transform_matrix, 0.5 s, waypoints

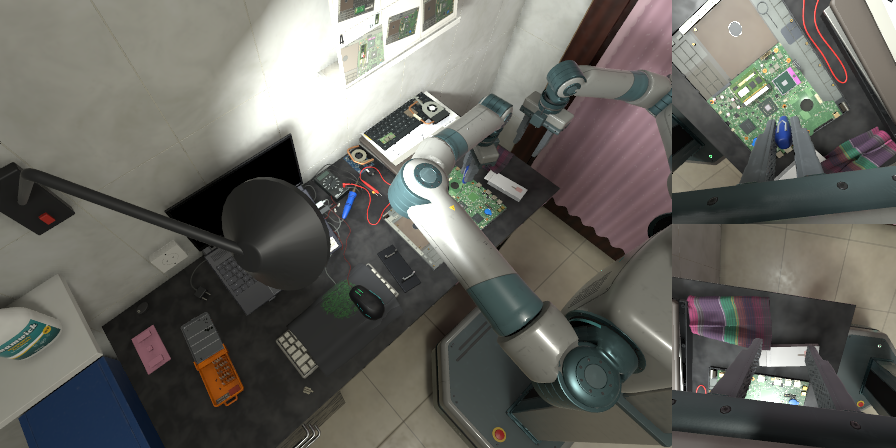R 497 -347 148, 0 0 -100, -100 1 0, 60. L 550 -132 144, 0 0 -100, 87 -50 0, 19. Base. Camera 252 577 1131, 39 -27 -88, -65 -76 -5
right matrix: -0.011 -1.000 -0.002 0.497 -1.000 0.011 -0.001 -0.347 0.001 0.002 -1.000 0.148; gripper: 0.060
left matrix: 0.496 0.868 -0.001 0.550 0.868 -0.496 0.002 -0.132 0.001 -0.002 -1.000 0.144; gripper: 0.019
base: 0.000 0.000 0.000

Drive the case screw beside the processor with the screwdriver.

left matrix: 0.485 0.874 0.004 0.550 0.874 -0.485 -0.003 -0.129 -0.001 0.005 -1.000 0.128; gripper: 0.000
